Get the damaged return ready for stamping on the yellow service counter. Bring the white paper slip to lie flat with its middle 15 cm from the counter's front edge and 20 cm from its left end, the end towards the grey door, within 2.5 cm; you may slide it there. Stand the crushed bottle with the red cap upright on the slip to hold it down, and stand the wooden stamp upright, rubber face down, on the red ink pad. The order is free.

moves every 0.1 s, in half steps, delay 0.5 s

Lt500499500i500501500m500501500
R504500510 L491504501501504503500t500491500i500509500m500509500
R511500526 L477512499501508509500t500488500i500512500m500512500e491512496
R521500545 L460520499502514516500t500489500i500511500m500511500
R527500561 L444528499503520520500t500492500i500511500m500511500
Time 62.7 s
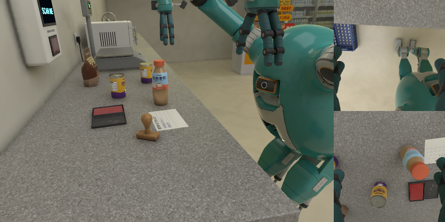C523 R497522477500600500518500402126t500425646i512574647m488574647e536483539 L551522388500600500482500598126t500575645i512426647m488426647e599493338

R526500563 L435530500504522523500t500494500i500511500m500511500
R520500551 L432532498505524526500t500494500i500511500m500511500
R513500531 L432534498504524527500t500494500i500511500m500511500
L432536496504524527500t500493500i500511500m500511500
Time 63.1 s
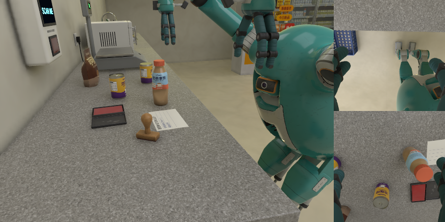C523 R500523483500600500518500402126t500425646i512574647m488574647e538483545 L545525388494600501488498599109t500563646i512438647m488438647e597495337

L432534496505524526500t500492500i500511500m500511500
L432534498505524526500t500492500i500505500m500505500
L432534498504524527500t500491500i500505500m500505500
L432534498504524527500t500491500e500514494
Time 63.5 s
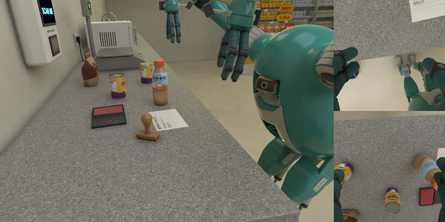C523 R504522493500600500518500402126t500425646i512574647m488574647e542485554 L532531388479598506504495600090t500556646i512450647m488450647e596498336

L434534497505524526500t500502500i500501500m500501500
L436534498505524526500t500493499i500509499m500509499
L440536499505524526500t500496500i500501500m500501500
L444534499504522523500
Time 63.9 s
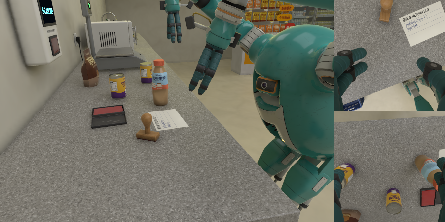C523 R504522494500600500518500402126t500425646i512574647m488574647e542485556 L515539388461591516526494597069t500546646i512460647m488460647e595504334

L454536501501514518500t500499500i500497500m500497500
L463542507
L476532505
L488514502
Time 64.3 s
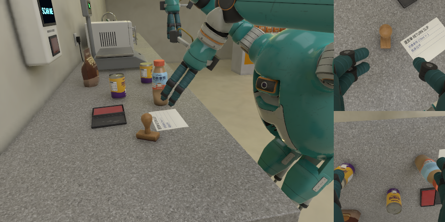C523 R504522494500600500518500402126t500425646i512574647m488574647e542485556 L502545388450583526541497591058t500541646i512466647m488466647e594506333

hold
L502500501
Lt500499500i500501500m500501500
L491512505t500496500i500503500m500503500
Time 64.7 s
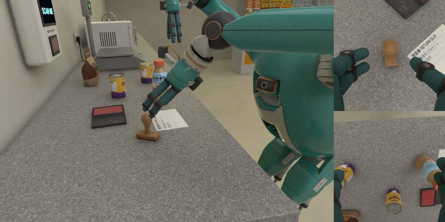C523 R504522494500600500518500402126t500425646i512574647m488574647e542485556 L492554389444577531549500587058t500538646i512463647m488463647e590510333

L479528515t500486497i500511498m500511498
L472538521t500495500i500505500m500505500
L474538522t500496500i500504500m500504500e469502513
L481528514t500496500i500503500m500503500
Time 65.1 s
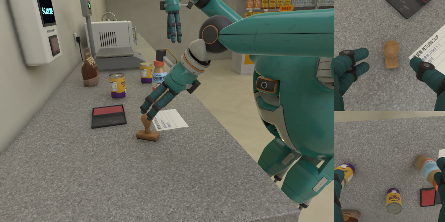C523 R504522494500600500518500402126t500425646i512574647m488574647e542485556 L491554389444577531549500587058t500538646i512463647m488463647e589510333

L491510507t500486497i500510498m500510498
Lt500497500i500502500m500502500
Lt500502501i500499501m500499501
Lt500499502i500505502m500505502
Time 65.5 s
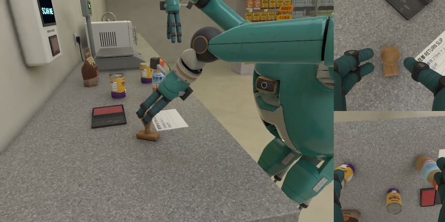C523 R504523494500600500518500402126t500425646i512574647m488574647e542485556 L487561393444577531549500587043t500530645i512470646m488470646e585511335

Lt500492501i500510501m500510501
Lt500496500i500505500m500505500
Lt500491497i500507498m500507498
Lt500479491i500515494m500515494
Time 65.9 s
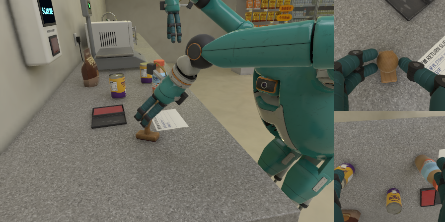C523 R504522494500600500518500402126t500425646i512574647m488574647e542485556 L485563394444577531549500587033t500524645i512474646m488474646e581511336

Lt500469483i500523489m500524489
Lm500524489
Lt500469483i500524490m500525489
Lt500470484
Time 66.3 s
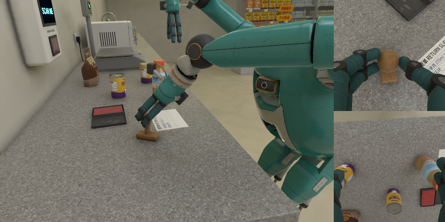C523 R504522494500600500518500402126t500425646i512574647m488574647e542485556 L485563394444577531549500587025t500521646i512479647m488479647e581511336

hold
hold
L498484504
L493460508
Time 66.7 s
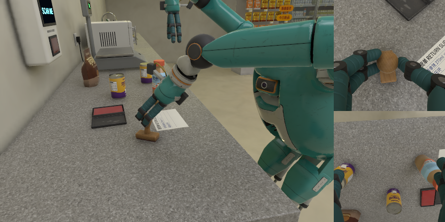C523 R504522494500600500518500402126t500425646i512574647m488574647e542485556 L485563394444577531549500587020t500518644i512481646m488480646e581511336

L477446525500494500500
L459450548500484500500
L444462568500476500500
L434478579500470500500e420470575
L429488584499468502500e419470588
L429490584499468502500e421476600
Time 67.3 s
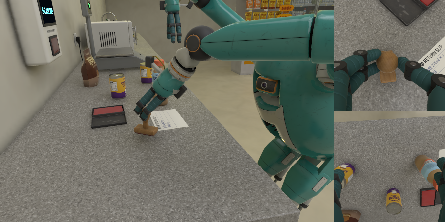C523 R505522494500600500518500402126t500425646i512574647m488574647e542485556 L483556397443577530547500588020t500518644i512481646m488480646e579509338

L428492583499466502500
L428494583499466502500
L430500582501468503500
L434512577499470502500
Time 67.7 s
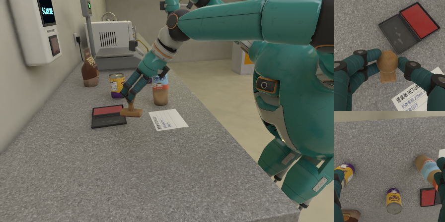C523 R504522494500600500518500402126t500425646i512574647m488574647e542485556 L469551413439577518528500596020t500518644i512481646m488480646e563503354

L448528559499478502500
L466542540
L482536517
L493516506
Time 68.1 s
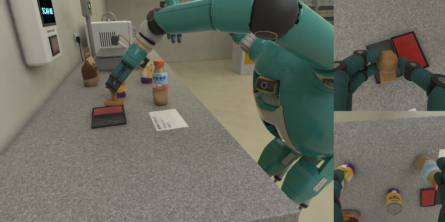C523 R504522494500600500518500402126t500425646i512574647m488574647e542485556 L454550431436577503504500600020t500518644i512481646m488480646e547502379

hold
hold
hold
L502502501
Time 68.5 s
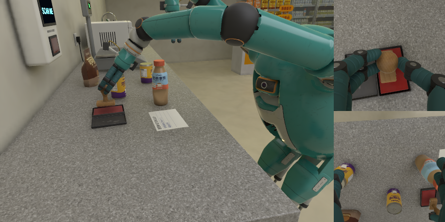C523 R504523494500600500518500402126t500425646i512574647m488574647e542485556 L446556440437577496494500600020t500518644i512481646m488480646e541507393

L506504502
L507506505
L507506505
L506508502
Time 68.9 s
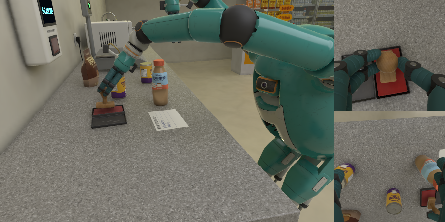C523 R504522494500600500518500402126t500425646i512574647m488574647e542485556 L446557440436577496494500600020t500518644i512481646m488480646e541508394

L502510501
L500512500
L500512500
L500510500
